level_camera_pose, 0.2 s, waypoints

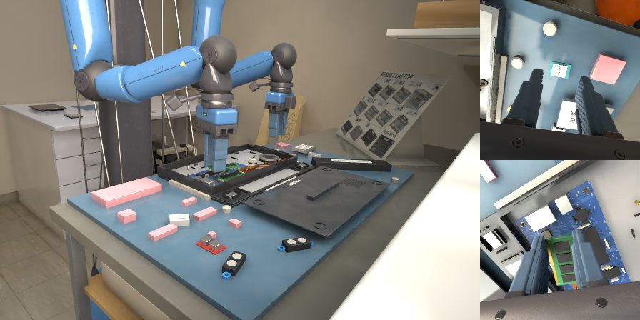R -44 217 664, 0 100 -1, -53 1 85, 29. L 126 208 977, 0 100 0, 57 0 82, 38. Base. Camera 277, 2 30 95, 100 -5 0
R489554416500600499447501585029 L531552494500600500557500582038 B500500500

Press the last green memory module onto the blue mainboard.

R487554422500600500428500569000
